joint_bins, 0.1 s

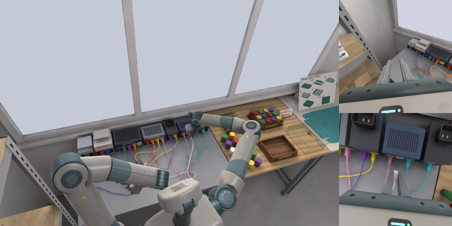R joints 112 62 -123 101 -92 66 -132, 629 -449 78, 21 -3 -98, -16 -99 0, 15. L joints 154 13 -95 142 -64 102 -28, 366 153 403, 64 51 -57, 62 -79 0, 30. Torso joints 635. Base. Camera -183 212 1348, 61 -35 -71, -47 -88 3

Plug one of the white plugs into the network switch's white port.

126 125 126 123 129 123 126 0 128 128 128 128 128 128 128 59 128 128 128 128
